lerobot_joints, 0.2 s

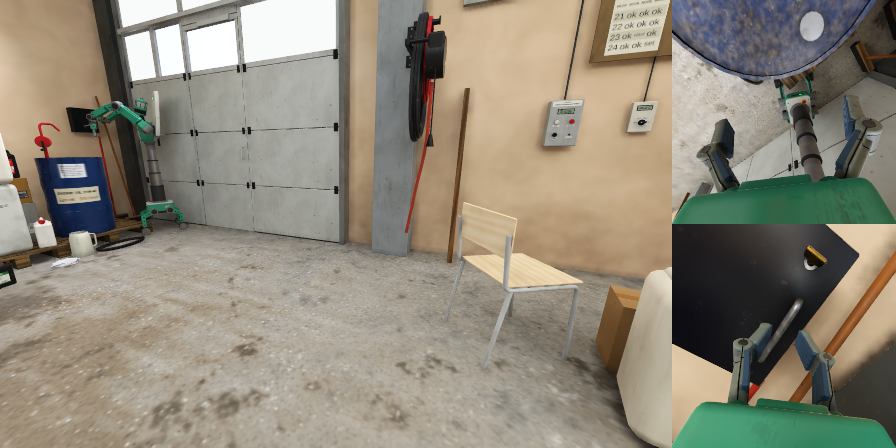R joints 154 22 -40 83 24 34 -39, 531 -852 1523, 54 -84 9, -81 -48 35, 32. L joints 139 -9 29 77 -14 -63 34, 544 42 1252, 0 0 -100, 0 -100 0, 116. Torso joints 491. Base. Camera 325 4563 1068, -58 -78 -25, -80 60 0
{"right_j1.pos": 153.6, "right_j2.pos": 21.6, "right_j3.pos": -40.2, "right_j4.pos": 83.0, "right_j5.pos": 23.5, "right_j6.pos": 34.0, "right_j7.pos": -39.4, "right_grip.pos": 28, "left_j1.pos": 139.0, "left_j2.pos": -8.8, "left_j3.pos": 29.4, "left_j4.pos": 77.1, "left_j5.pos": -14.3, "left_j6.pos": -63.3, "left_j7.pos": 34.5, "left_grip.pos": 100, "t1.pos": 491.4, "forward.pos": 0.0, "left.pos": 0.0, "turn_left.pos": 0.0}

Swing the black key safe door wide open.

{"right_j1.pos": 155.2, "right_j2.pos": 26.6, "right_j3.pos": -35.9, "right_j4.pos": 83.4, "right_j5.pos": 20.8, "right_j6.pos": 39.1, "right_j7.pos": -33.3, "right_grip.pos": 28, "left_j1.pos": 138.9, "left_j2.pos": -8.8, "left_j3.pos": 29.4, "left_j4.pos": 77.0, "left_j5.pos": -14.3, "left_j6.pos": -63.3, "left_j7.pos": 34.5, "left_grip.pos": 100, "t1.pos": 491.4, "forward.pos": 0.1, "left.pos": 0.0, "turn_left.pos": 0.0}
